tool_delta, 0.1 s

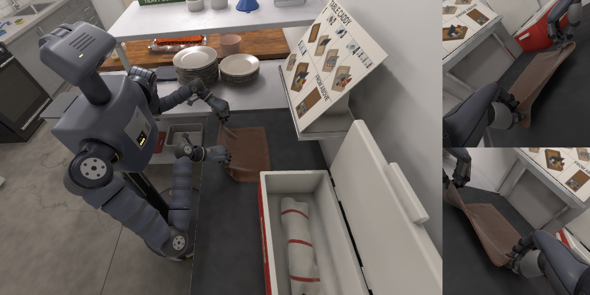R -61 765 530, 24 97 8, 91 -25 32, 0, tips 14 40 124, 22 57 126, 4 54 125, -12 49 121, -28 51 110. L -58 766 790, 22 97 -12, -83 25 50, 0, tips 15 -38 125, 21 -51 126, 4 -50 125, -13 -48 122, -27 -50 110. Base. Camera 848, -7 78 62, 100 9 0

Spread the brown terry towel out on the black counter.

R501497503502500500505t501493500i499504499m500507500r500511500l500509500 L501502502499500500502t500505499i500490500m500489500r500489500l499489500 B500500500
